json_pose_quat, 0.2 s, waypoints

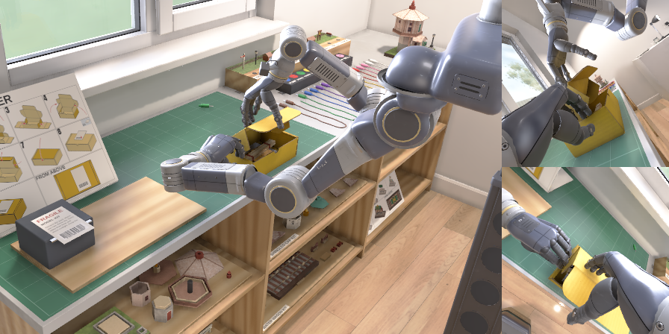R 538 9 920, -26 -2 -97, 96 10 -26, 89, tips 15 -6 125, 21 98 126, 4 99 125, -13 99 122, -27 97 106. L 565 78 826, 7 -75 -66, -3 66 -75, 15, tips 15 -32 124, 21 -62 126, 7 -62 126, -13 -63 121, -28 -65 109. Base. Camera -250 1116 1572, 51 -70 -50, -78 -62 6
{"right": {"position": [0.538, 0.009, 0.920], "rotation": [0.090, -0.663, -0.737, 0.094], "gripper": 0.089, "thumb": [0.015, -0.006, 0.125], "index": [0.021, 0.098, 0.126], "middle": [0.004, 0.099, 0.125], "ring": [-0.013, 0.099, 0.122], "little": [-0.027, 0.097, 0.106]}, "left": {"position": [0.565, 0.078, 0.826], "rotation": [0.024, -0.029, 0.911, -0.410], "gripper": 0.015, "thumb": [0.015, -0.032, 0.124], "index": [0.021, -0.062, 0.126], "middle": [0.007, -0.062, 0.126], "ring": [-0.013, -0.063, 0.121], "little": [-0.028, -0.065, 0.109]}, "base": [0.000, 0.000, 0.000]}

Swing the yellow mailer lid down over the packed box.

{"right": {"position": [0.547, 0.014, 0.913], "rotation": [0.130, -0.664, -0.727, 0.119], "gripper": 0.079, "thumb": [0.015, 0.003, 0.126], "index": [0.021, 0.094, 0.126], "middle": [0.004, 0.097, 0.126], "ring": [-0.013, 0.095, 0.122], "little": [-0.028, 0.096, 0.107]}, "left": {"position": [0.559, 0.076, 0.813], "rotation": [0.012, -0.031, 0.916, -0.399], "gripper": 0.000, "thumb": [0.015, -0.031, 0.124], "index": [0.021, -0.061, 0.126], "middle": [0.004, -0.043, 0.118]}}
